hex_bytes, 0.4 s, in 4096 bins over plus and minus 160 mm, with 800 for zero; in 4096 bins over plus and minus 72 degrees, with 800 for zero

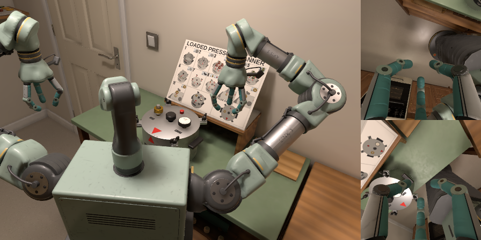R 179 441 726, 0 100 1, -35 0 -94, 47, tips 0 -31 147, 27 16 147, -28 16 147. L -429 443 708, 0 100 0, 99 0 16, 41, tips 0 29 146, 25 -14 146, -25 -14 146. Base. Camera 771, 2 57 82, 100 -4 0

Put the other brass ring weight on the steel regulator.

BD693A80B800800800AA28008008008008008008008008007FF8057FE800800800B49800800800800800800800800800800800800
